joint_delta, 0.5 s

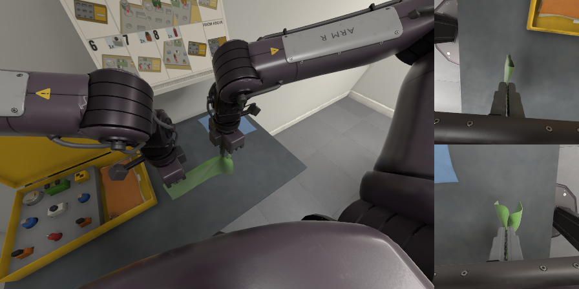R joints 130 34 -115 124 -71 27 69, 386 -114 205, 0 0 -100, -95 -31 0, 2. L joints 126 25 -104 128 -71 26 121, 334 50 205, 0 0 -100, 95 31 0, 2. Torso joints 655. Base. Head -15 52. Camera 128 -20 599, 59 -16 -79, -26 -97 0

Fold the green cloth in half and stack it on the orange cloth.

R500499500499500500499499 L499499500499501499500503 B502501530 E501500
